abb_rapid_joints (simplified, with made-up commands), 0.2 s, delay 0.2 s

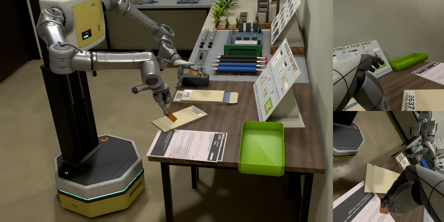R joints 67 59 -70 86 113 -63 -92, 690 -264 130, 32 0 -95, -44 89 -15, 0, tips 18 45 134, 18 57 135, 7 48 69, -11 46 61. L joints 34 36 -61 106 -14 -49 97, 661 33 113, 39 -44 -81, -90 -1 -44, 104, tips 6 34 118, 25 -136 118, 7 -137 118, -11 -133 117. Torso joints 711. Base. Camera 1466 -1580 1000, -44 75 -49, 88 47 -7
T_ROB_R: MoveAbsJ [67.2,58.9,-70.0,85.7,113.4,-62.7,-91.7], v10, fine, tool0;
T_ROB_R: g_MoveTo 0.0;
T_ROB_R: Set_thumb [17.7,45.1,133.8];
T_ROB_R: Set_index [18.4,56.6,135.2];
T_ROB_R: Set_middle [6.8,47.9,68.6];
T_ROB_R: Set_ring [-11.0,45.6,61.0];
T_ROB_L: MoveAbsJ [34.4,36.3,-61.3,106.3,-14.2,-48.7,96.6], v10, fine, tool0;
T_ROB_L: g_MoveTo 103.7;
T_ROB_L: Set_thumb [6.1,34.5,118.5];
T_ROB_L: Set_index [25.2,-136.1,117.9];
T_ROB_L: Set_middle [6.8,-136.7,118.1];
T_ROB_L: Set_ring [-11.4,-132.9,117.5];
Set_torso [711.2];
Set_base [0.0,0.0,0.0];

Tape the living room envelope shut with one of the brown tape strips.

T_ROB_R: MoveAbsJ [70.0,58.1,-75.2,92.9,104.2,-65.5,-101.5], v150, fine, tool0;
T_ROB_R: Set_thumb [18.6,56.6,129.4];
T_ROB_R: Set_index [20.1,44.5,130.8];
T_ROB_R: Set_middle [6.8,48.6,67.5];
T_ROB_R: Set_ring [-11.0,46.0,60.2];
T_ROB_L: MoveAbsJ [39.1,45.5,-60.1,101.1,7.9,-38.0,96.1], v300, fine, tool0;
T_ROB_L: Set_thumb [5.3,39.5,115.1];
T_ROB_L: Set_index [25.2,-142.7,112.0];
T_ROB_L: Set_middle [6.8,-143.2,112.5];
T_ROB_L: Set_ring [-11.4,-142.9,108.5];
Set_torso [710.0];
